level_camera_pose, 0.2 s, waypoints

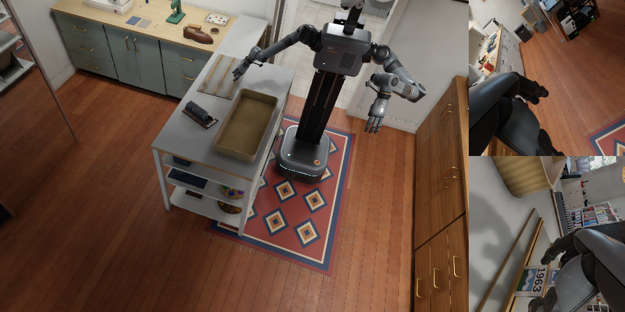R 94 1521 1875, -55 82 16, -40 -10 -91, 33, tips 17 12 123, 27 80 125, 6 43 75, -13 40 67. L 765 1203 1168, 0 100 0, 29 0 96, 96, tips 17 13 122, 29 -106 123, 6 -107 125, -18 -107 121. Base. Camera 1583, 4 79 61, 100 -6 0
R524880719445582516460490409033t500500500i500500500m500500500r500500500 L691801542500600500529500596096t500500500i500500500m500500500r500500500 B500500500

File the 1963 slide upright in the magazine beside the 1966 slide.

R524880719445582516460490409028t500503501i500495500m500500499
